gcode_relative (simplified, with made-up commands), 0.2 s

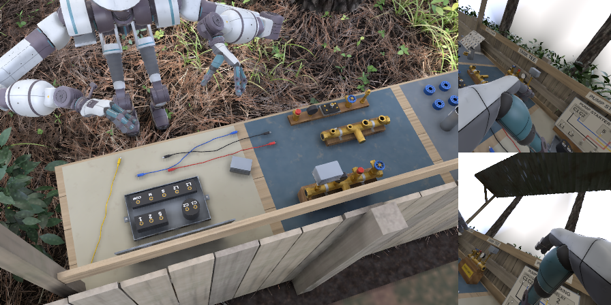R 723 -83 343, 62 61 -50, 40 31 86, 119, tips 21 -14 152, 30 130 154, 6 130 154. L 642 298 347, 73 -48 -49, -58 -81 -6, 119, tips 21 13 152, 30 -130 154, 6 -130 154. Base. Camera 1549 -33 1701, -41 18 -89, 29 96 6

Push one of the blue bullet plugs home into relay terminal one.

T1 G91 G1 X5.2 Y10.5 Z-29.2 A4.3 B14.5 C-1.0 S119.0
